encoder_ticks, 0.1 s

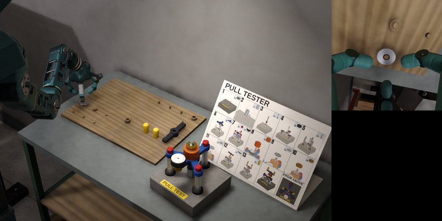R joints -33 37 74 -29 -82 -136, 561 244 58, 0 -1 -100, -97 26 0, 48, tips 0 -32 136, 28 16 136, -28 16 136. Torso joints 729. Base. Camera -565 -1063 1271, 63 49 -61, 61 -79 -1
1677,2465,2885,1719,1116,503,48,0,-32,136,28,16,136,-28,16,136,729,0,0,2048

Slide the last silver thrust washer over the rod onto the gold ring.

1679,2463,2860,1723,1140,516,47,0,-32,136,28,17,136,-28,16,136,729,0,0,2048
